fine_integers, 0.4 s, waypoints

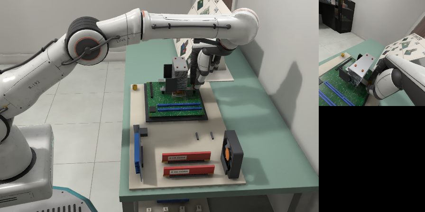R 696 97 69, -20 1 -98, 2 100 0, 1, tips 21 49 177, 23 81 178, 9 62 101, -14 57 90, -30 56 81. Base. Camera 346 -788 644, 20 79 -58, 97 -24 0
69629,9723,6865,-331,-29437,-86,129,2101,4857,17651,2271,8079,17825,935,6153,10066,-1366,5696,8999,-2966,5588,8072,0,0,0

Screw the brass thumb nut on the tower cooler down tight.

69567,9637,6960,-6692,-28758,-673,0,2292,6957,17054,2573,6104,17109,940,6198,9372,-1457,5800,8322,-2965,5780,7529,-2,2,4
